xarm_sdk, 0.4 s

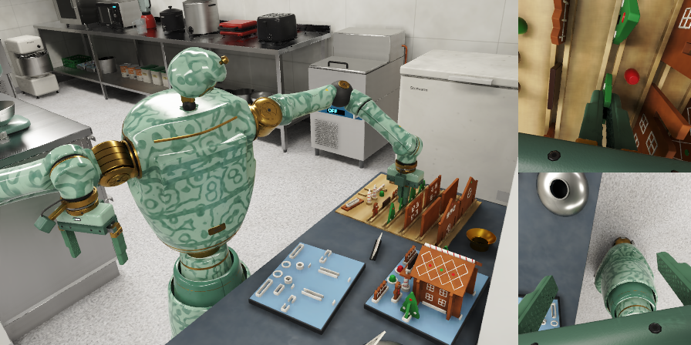R 361 -360 322, 0 0 -100, -76 -65 0, 110. L 344 628 52, 0 0 -100, 97 26 0, 6. Base. Camera 1183 -416 871, -77 44 -47, 53 84 -9
right.set_servo_cartesian([360.7, -360.3, 322.0, 179.9, -0.1, -49.4])
right.set_gripper_position(850)
left.set_servo_cartesian([343.6, 628.0, 51.6, -179.9, -0.2, 105.0])
left.set_gripper_position(47)
base.move(0.0, 0.0, 0.0)

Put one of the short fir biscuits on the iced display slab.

right.set_servo_cartesian([360.5, -360.6, 322.1, 180.0, -0.1, -49.4])
left.set_servo_cartesian([362.4, 592.8, 121.2, -179.3, 2.8, 106.9])
left.set_gripper_position(43)
base.move(0.0, 0.1, 0.0)
